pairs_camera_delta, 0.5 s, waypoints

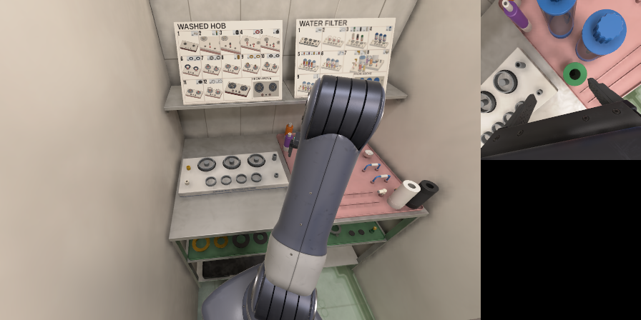R 262 -13 798, 8 52 85, 95 22 -22, 105. Base. Camera 738, 0 -71 -70

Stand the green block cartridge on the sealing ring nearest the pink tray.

position x=+38 y=+14 z=+12 rotation rx=+0.2 ry=+3.0 rz=+2.2 | base forward=+0 left=+0 turn_left=+0.0
